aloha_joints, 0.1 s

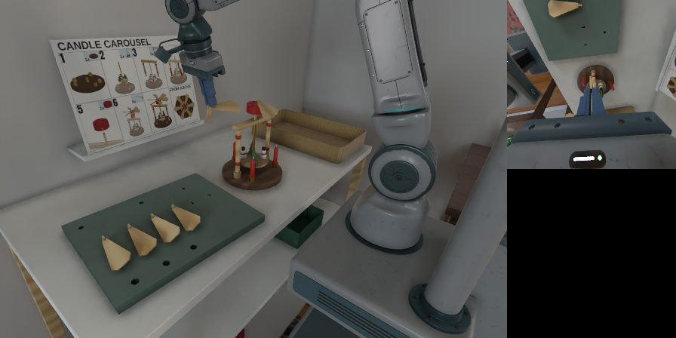R joints -8 17 11 94 -18 76 -59, 522 80 296, -1 -26 -97, 99 -12 2, 3. Torso joints 449. Base. Camera -23 599 504, 53 -70 -48, -78 -62 4
[-0.134, 0.290, 0.192, 1.643, -0.309, 1.322, -1.035, 0.03, 0.449, 0.000, 0.000, 0.000]

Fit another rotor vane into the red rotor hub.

[-0.047, 0.199, 0.214, 1.698, -0.367, 1.255, -1.453, 0.00, 0.449, 0.000, 0.000, 0.000]
